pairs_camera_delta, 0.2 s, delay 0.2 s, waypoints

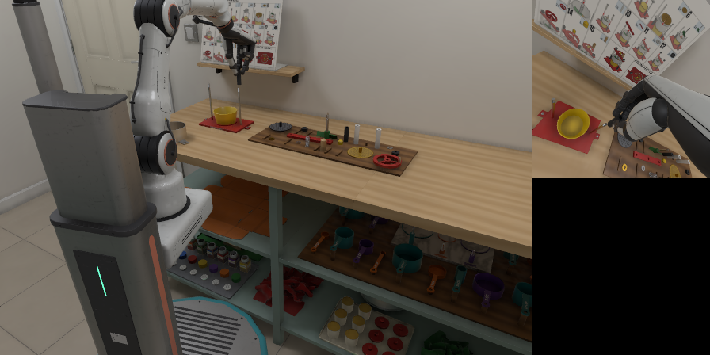R -116 -442 1627, 3 88 47, 59 -40 70, 6, tips 21 52 176, 34 79 178, 9 80 177, -15 61 79, -31 59 72. Base. Camera 1495, -3 -88 -48

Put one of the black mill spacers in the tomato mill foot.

position x=-7 y=+1 z=+4 rotation rx=+0.1 ry=-0.3 rz=+0.3 grip=-6 thumb thumb_x=+3 thumb_y=+13 thumb_z=-4 index index_x=-1 index_y=-8 index_z=-3 middle middle_x=+0 middle_y=-5 middle_z=-2 ring ring_x=+0 ring_y=+0 ring_z=+0 little little_x=+1 little_y=+0 little_z=+0 | base forward=+0 left=+0 turn_left=+0.0
